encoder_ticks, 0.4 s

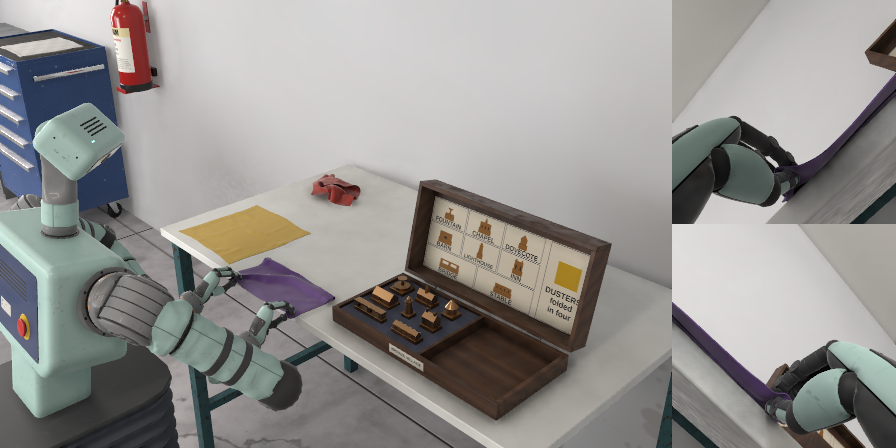R joints 51 35 -86 101 -31 -115 148, 514 -81 7, 96 0 -26, 26 0 96, 0, tips 14 37 103, 18 46 104, 4 42 103. L joints 52 44 -91 104 -28 -117 155, 515 135 6, 97 0 -26, -26 0 -97, 0, tips 14 -42 102, 19 -47 105, 3 -39 104. Torso joints 200. Base. Camera -373 -1291 953, 59 68 -43, 75 -66 -3
2624,2441,1066,3192,1698,745,3730,0,14,37,103,18,46,104,4,42,103,2644,2544,1015,3236,1726,718,3815,0,14,-42,102,19,-47,105,3,-39,104,200,0,0,2048

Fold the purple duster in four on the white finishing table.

2635,2454,1076,3228,1727,759,3696,0,17,63,87,16,27,94,4,35,100,2659,2563,1020,3271,1750,739,3791,0,17,-65,87,17,-27,95,5,-30,99,200,0,0,2048
